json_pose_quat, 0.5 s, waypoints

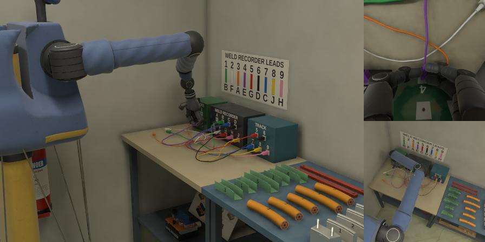R 921 127 41, 27 4 -96, 10 99 7, 5, tips 0 -16 159, 15 9 160, -15 13 160. Base. Camera -502 -1916 739, 52 81 -26, 84 -55 -2
{"arm": {"position": [0.921, 0.127, 0.041], "rotation": [0.134, 0.052, 0.989, 0.027], "gripper": 0.005, "thumb": [0.000, -0.016, 0.159], "index": [0.015, 0.009, 0.160], "middle": [-0.015, 0.013, 0.160]}, "base": [0.000, 0.000, 0.000]}

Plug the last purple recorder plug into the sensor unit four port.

{"arm": {"position": [0.935, 0.126, 0.041], "rotation": [0.136, 0.051, 0.989, 0.028], "gripper": 0.000, "thumb": [0.000, 0.002, 0.148], "index": [0.015, -0.006, 0.151], "middle": [-0.015, -0.001, 0.153]}}
